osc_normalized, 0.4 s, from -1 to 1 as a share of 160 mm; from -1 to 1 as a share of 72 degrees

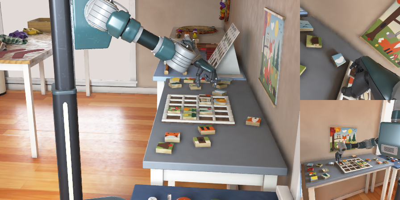R 579 68 61, 0 0 -100, 93 -37 0, 41, tips 15 8 124, 15 85 126, 6 44 74, -10 40 66, -21 39 59. Base. Camera -108 -1678 589, 21 93 -31, 97 -23 0

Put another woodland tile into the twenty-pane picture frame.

[0.000, 0.000, 0.000, 0.000, 0.000, 0.000, 0.14, 0.000, 0.000, 0.000, 0.000, 0.000, 0.000, 0.000, 0.000, 0.000, 0.000, 0.000, 0.000, 0.000, 0.000, 0.000, 0.256, 0.696, -0.027]
